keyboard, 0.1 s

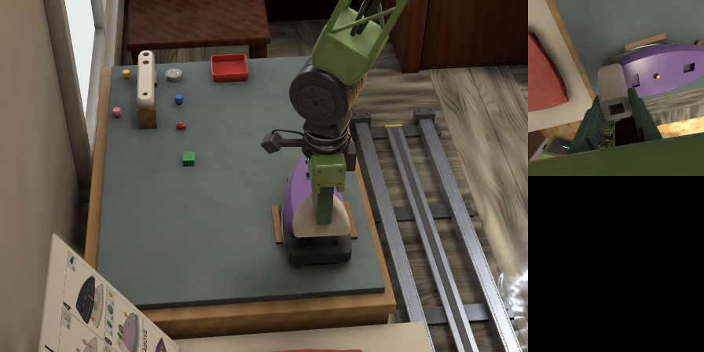R 86 935 1004, 0 100 0, -7 0 100, 38. Base. Camera 1054, 0 65 76, 100 0 0

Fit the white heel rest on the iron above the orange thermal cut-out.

> f2 x9
